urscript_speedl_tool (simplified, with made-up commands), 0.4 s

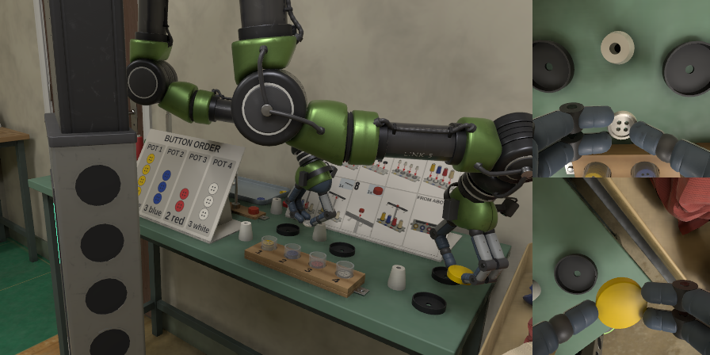R 331 336 639, 2 100 -4, 30 -4 -95, 33, tips 0 -26 129, 12 24 131, -12 24 130. L 110 371 932, -4 100 5, 68 6 -73, 12, tips 0 15 129, 12 -14 130, -12 -14 130. Base. Camera 429, 1 27 96, 100 -3 0

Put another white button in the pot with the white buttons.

right: speedl(in_tool([0.000, 0.001, 0.000, 0.00, 0.00, 0.00]), a=5)
right: rq_move(219)
right: set_thumb([0.000, 0.000, 0.000])
right: set_index([0.000, 0.000, 0.000])
right: set_middle([0.000, 0.000, 0.000])
left: speedl(in_tool([-0.101, 0.235, 0.005, -0.01, 0.00, 0.01]), a=5)
left: rq_move(255)
left: set_thumb([0.000, 0.000, -0.004])
left: set_index([0.000, 0.000, 0.000])
left: set_middle([0.000, 0.000, 0.000])
set_base([0.000, 0.000, 0.000])
